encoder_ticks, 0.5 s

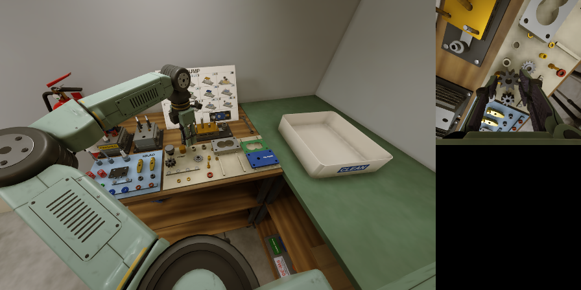R joints -50 109 83 101 70 93 12, 712 -28 100, -1 0 -100, -90 -43 1, 42. Torso joints 598. Camera 235 -23 511, 68 -20 -70, -28 -96 0
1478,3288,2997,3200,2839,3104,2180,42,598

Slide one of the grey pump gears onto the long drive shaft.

1702,3315,3033,2890,2848,3172,2278,39,598
